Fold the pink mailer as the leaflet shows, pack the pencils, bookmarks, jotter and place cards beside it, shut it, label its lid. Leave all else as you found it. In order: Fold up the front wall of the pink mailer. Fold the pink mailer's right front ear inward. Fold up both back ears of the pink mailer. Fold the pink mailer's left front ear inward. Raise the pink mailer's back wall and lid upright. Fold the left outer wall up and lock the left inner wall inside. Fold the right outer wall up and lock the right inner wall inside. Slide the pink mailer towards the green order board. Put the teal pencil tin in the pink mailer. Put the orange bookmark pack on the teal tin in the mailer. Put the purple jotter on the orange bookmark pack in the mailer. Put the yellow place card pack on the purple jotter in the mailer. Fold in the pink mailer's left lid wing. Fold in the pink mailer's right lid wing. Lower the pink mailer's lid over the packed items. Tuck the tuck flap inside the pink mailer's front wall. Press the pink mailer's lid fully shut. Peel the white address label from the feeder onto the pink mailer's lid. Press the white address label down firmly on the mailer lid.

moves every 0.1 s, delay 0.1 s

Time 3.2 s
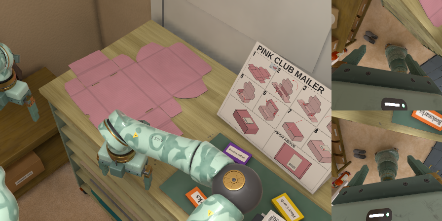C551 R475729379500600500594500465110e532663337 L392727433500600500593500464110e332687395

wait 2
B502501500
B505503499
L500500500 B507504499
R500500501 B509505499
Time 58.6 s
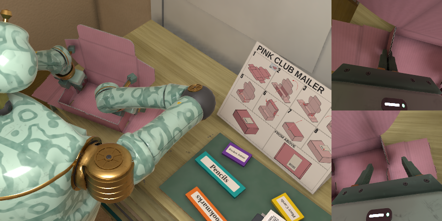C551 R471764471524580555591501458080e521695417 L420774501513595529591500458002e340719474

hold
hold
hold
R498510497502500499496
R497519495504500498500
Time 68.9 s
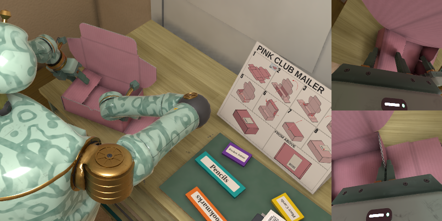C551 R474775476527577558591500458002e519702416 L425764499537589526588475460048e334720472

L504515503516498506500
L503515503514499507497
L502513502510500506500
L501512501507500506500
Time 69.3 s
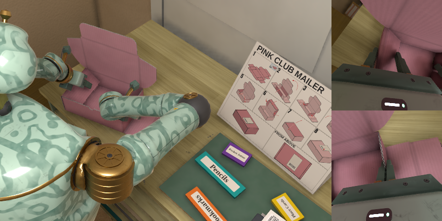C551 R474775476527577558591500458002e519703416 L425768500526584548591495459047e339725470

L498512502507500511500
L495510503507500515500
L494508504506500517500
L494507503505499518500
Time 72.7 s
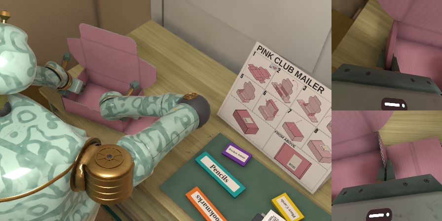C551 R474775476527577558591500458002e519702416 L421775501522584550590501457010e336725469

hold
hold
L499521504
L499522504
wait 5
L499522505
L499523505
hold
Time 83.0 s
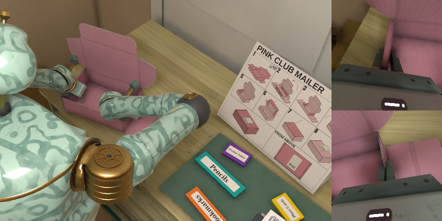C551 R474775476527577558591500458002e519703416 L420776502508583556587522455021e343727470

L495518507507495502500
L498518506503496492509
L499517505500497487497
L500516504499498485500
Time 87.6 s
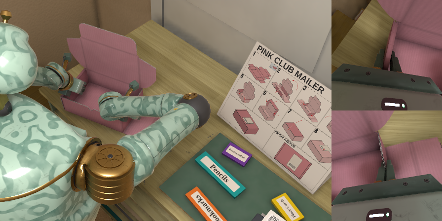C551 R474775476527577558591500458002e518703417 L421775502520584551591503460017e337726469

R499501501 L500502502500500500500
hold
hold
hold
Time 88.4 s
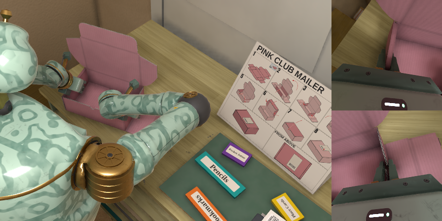C551 R474773476525581553591499458012e519699417 L421775502521584550591501460009e337725469

R501476501479501510500
R500473500477501511500
R502473499478501511500 L499500501
R511477495482500511500 L499499501501500501500
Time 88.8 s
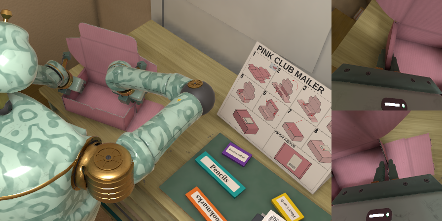C551 R475762476513596525590499457012e520688418 L421775502521584550591501460009e336725469

R524483489487500511500 L499497500501500500500
R539490483492500510500 L500495500500500498500
R551496478496499509500 L500494499499500497500
R554500476499499510500 L500493499498500496500
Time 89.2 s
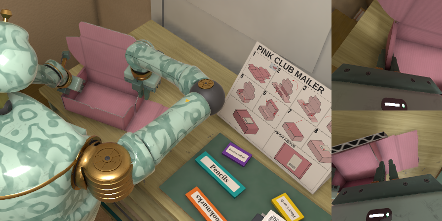C551 R488756471497600508590506457012e532687406 L421773503523584550591499460009e335725469

R552503477500500511500 L500493500498500495500
R548510478502500512500 L499495500
R542518480505500513500 L499498500499500498500
R530529486506500512500
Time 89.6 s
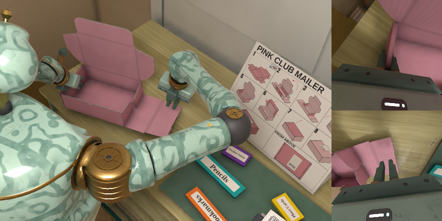C551 R510758461479597510588523458012e543693385 L420771503527584548591494460009e333723469

R516536493506500511500
R504537499505500509500
R496534502504500507500
R487521506502500505500e495511507
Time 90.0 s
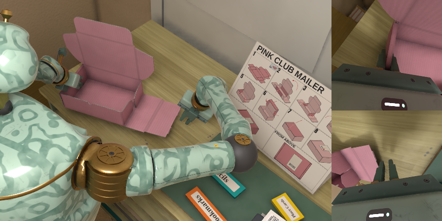C551 R516774458464592518582540460012e543703380 L420771503527584548591493460009e333723469

R480508508501500502500 L500500499
R484498505501500500500 L500502499501500501500
R489492500 L500504499501500503500
R491487501 L501506498502500504500
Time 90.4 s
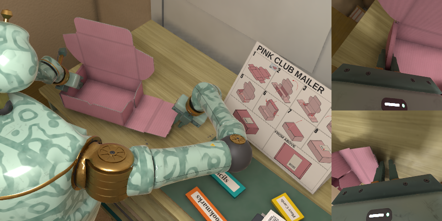C551 R510777461461590519581543461012e542703383 L420772503526584549591496460009e334724469

R488484504 L502506498502500503500
R484483507 L502508499501500503500
R480485508 L501507499501500502500
R478491509 L501505499
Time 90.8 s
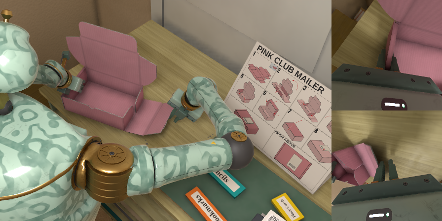C551 R505770463461590520581543461012e542700385 L421775503522584550591500459009e336726469

R479498509
R484510507498500497500
R490521505496500493500
R493527502495500490500 L501504499
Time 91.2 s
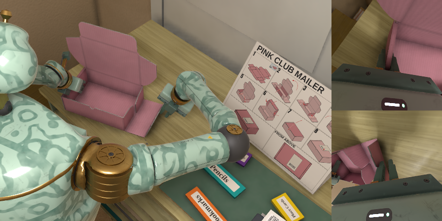C551 R498770466465592518583540460012e539701391 L420775503522584550592501460009e336726469

R495527502494500488500
R494515502495500489500
R490504503497500492500
R490499503
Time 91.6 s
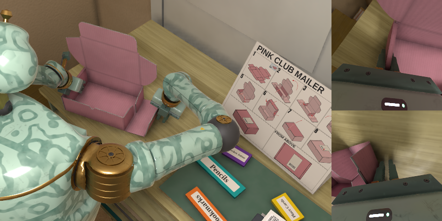C551 R496779466479597511588523458011e534702399 L421775502522584550591501459009e336726469

R492495503500500501500
R492490503502500505500
R492487503504500508500
R490485504505500511500
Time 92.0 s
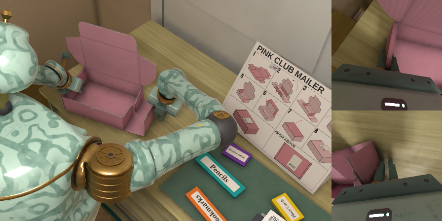C551 R494776467478597511587525458011e535701398 L420775503522584550591501459009e336726469

R488484505505500512500
R487484505505500511500
R486486506505500510500
R490491504503500507500
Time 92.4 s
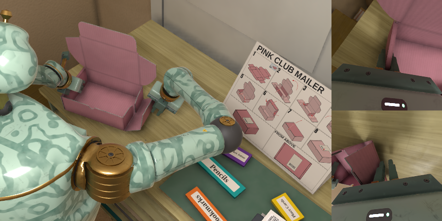C551 R490769469463591518582541460011e537702394 L420775503522584550591501459009e336726469

hold
hold
hold
hold
R506501497501500501536
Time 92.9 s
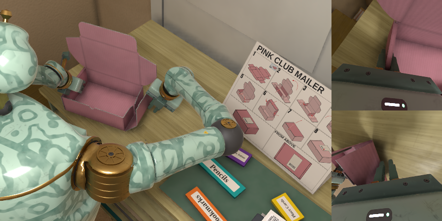C551 R489767470459589520580545461012e537702394 L421775503522584550591501460009e336726469

R509501495501500503500
R498495501503500506500
R482489509504500508500
R474488512504500508500e495502508
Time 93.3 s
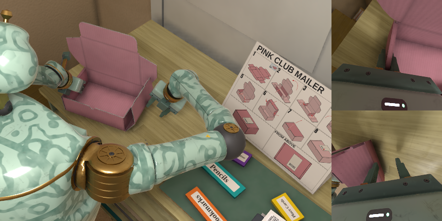C551 R489766470454586523577551463047e538703392 L421775502522584550591501460009e336726469

R472491513503500507500e493503511
R474493512502500505500e493502512
R476494510501500503500
R479494508
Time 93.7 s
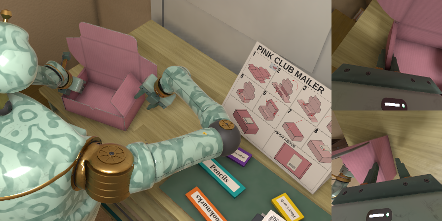C551 R478763475447580526572559465047e535704397 L421775502522584551591501460009e336726469

R484497507501500500500
R488499507501501497500
R491500507502503494500
R495502505503505490500
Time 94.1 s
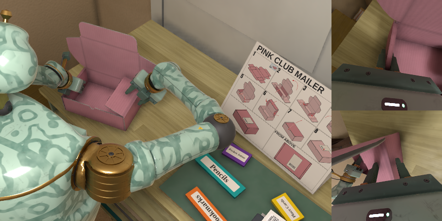C551 R471761478449581528573558465048e533703401 L421775502522583551591501460009e336726469

R498504504504506486500
R498505504505507483500
R498507504506507481500
R498509504507506479500
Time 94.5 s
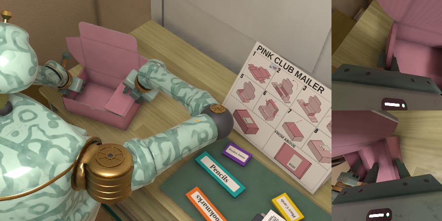C551 R471762479472588537582543461048e530697406 L421775503522583551592501460009e336726469

R499511504507506479500
R499513504507505480500
R500513505507503481500
R500513504506502484500
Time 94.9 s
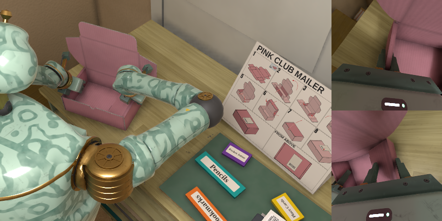C551 R471766481504588547588519458048e523697415 L420775503521583551592501460009e336726469

R501513503504502485497
R501513503502501488509
R501511502501500489500
R504510499497500488500
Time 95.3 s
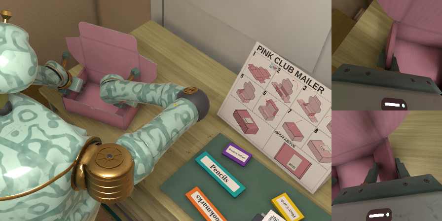C551 R471770482523582552590502456048e516700420 L421775502521583551592501460009e336726469

R506510497492500485500
R508508497490501482490
R507505497491501483500
R504503499494501490505
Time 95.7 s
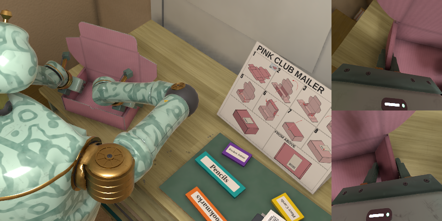C551 R474773481541580544588478458041e508700425 L420775503521583551592501460009e336726469

R501503500496502495507
hold
R501501500499501499495
R500501500
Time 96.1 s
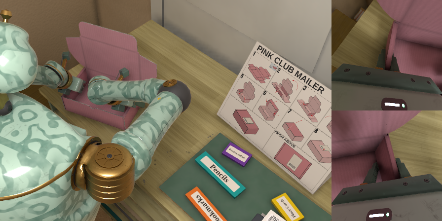C551 R474774480546579540586471458047e506700426 L421775503522583551592501460009e336726469

hold
hold
R502501499501500501490
R503501498502500502490
R503502499504501506490
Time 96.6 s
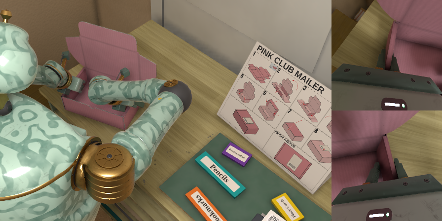C551 R475774480544580542587473459037e508700425 L420775503522583551592501460009e336726469

R503502499506501511490
R501503500507501513490e520502486
R501501500507501513490
R500501501505500508490
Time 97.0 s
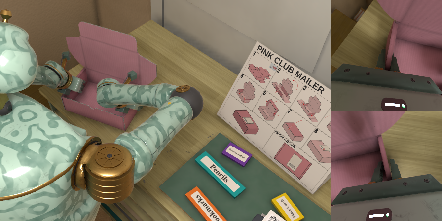C551 R475774480530582549590493457018e517701419 L421775503522583551591501460009e336726469

R501500501502500502482
hold
hold
R501504499499501497497
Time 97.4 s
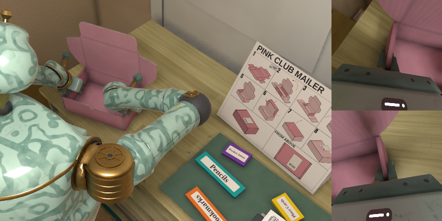C551 R475774480524582552591500459008e519701417 L421775503522583551591501459009e336726469

R501509498499499496500
R501513497
R501518497
R501521498498501497508
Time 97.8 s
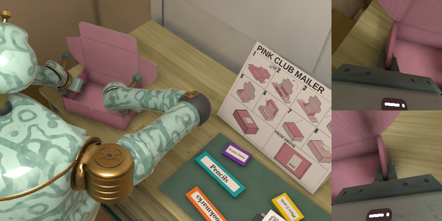C551 R475774480524582553592498461009e519701417 L421775502522583551591501459009e336726469

R501522498
R502519499501501496508
R502518499501501496500
hold
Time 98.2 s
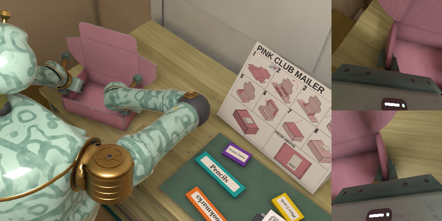C551 R475776479523584550592498461009e519702417 L421775502522583551591501459009e336726469

hold
R502508500 L501503500501500502508
R502501500 L501501500
R502500501
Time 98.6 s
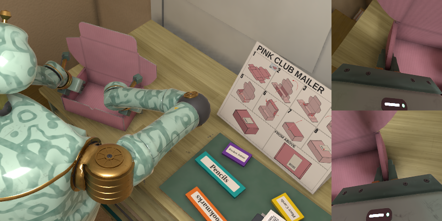C551 R475776479523584549592498461009e519702417 L421775502522583551591501459009e336726469

R502500501
L500501500
L500501500500499502500
hold
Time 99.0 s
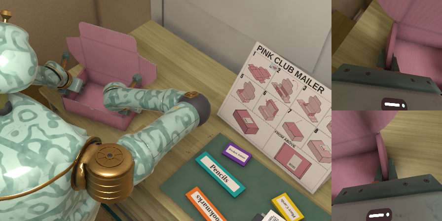C551 R475775479524583550592498461009e519702417 L421775502522583551591501459009e336726469

hold
B500499499
B497494491
B491484475
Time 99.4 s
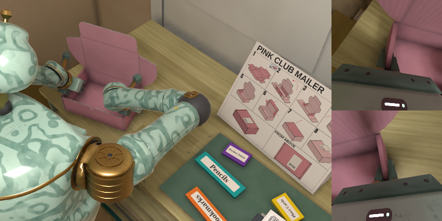C551 R475775479524583550592497460009e520702415 L421775502522583550591501459009e338726469

L502501497501499502508 B485474460
B481468450
B480466446
B482469450
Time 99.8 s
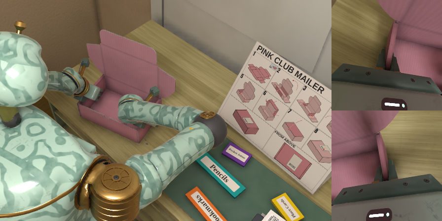C551 R497775458530583547586497449009e533702386 L446775488528584547585501447009e361726465

B485474459
L499501501 B491483474
hold
hold
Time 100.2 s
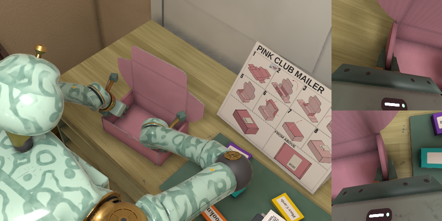C551 R512775438535583544580498440009e540702368 L465774474533583544579502439009e375726462

hold
hold
hold
hold
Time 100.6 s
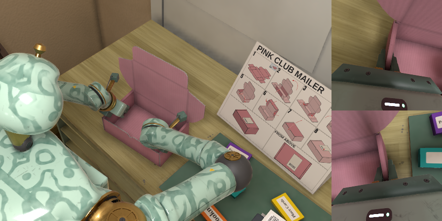C551 R512775439535583544580497440009e539702369 L464775475533584544579501439009e374726462

hold
R500500500500500500500 L500500500500500500500
hold
hold
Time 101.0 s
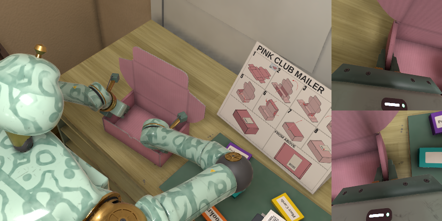C551 R512775439534583543580498440009e540702368 L464775475533584544579501439009e374726462

hold
hold
R500500500500500500500
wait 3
R500500500500500499540 L500500500501500500521
R500500500500500499540
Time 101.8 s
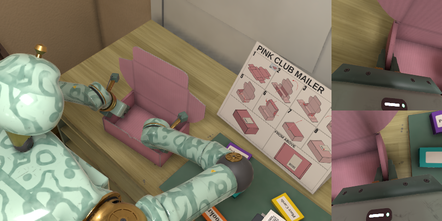C551 R512775439534583543580499440009e540702368 L464775475533584544579501439009e374726462

R500500499500500500540 L500500500500500501500
R500500500500500500528
R500500500 L500500500
hold
